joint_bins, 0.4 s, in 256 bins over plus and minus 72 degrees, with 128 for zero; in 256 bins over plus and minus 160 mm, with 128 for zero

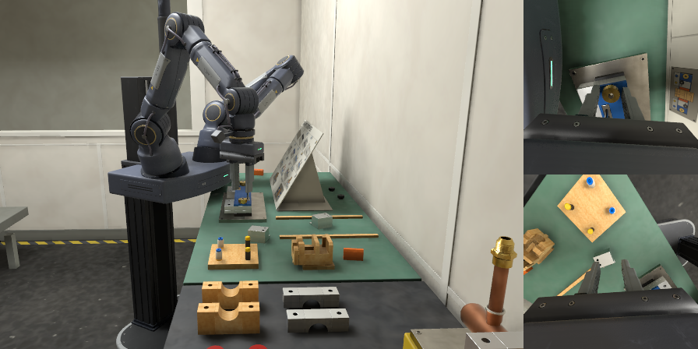R joints -23 34 -46 95 6 54 75, 475 -312 161, 0 0 -100, -100 9 0, 34. L joints 5 52 48 135 -76 55 -152, 262 49 66, 0 0 -100, 97 23 0, 35. Torso joints 582. Base. Camera 1017 -1212 449, -46 86 -24, 88 47 0

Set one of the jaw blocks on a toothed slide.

128 130 130 127 128 128 126 78 129 125 132 128 133 129 125 80 128 128 128 128
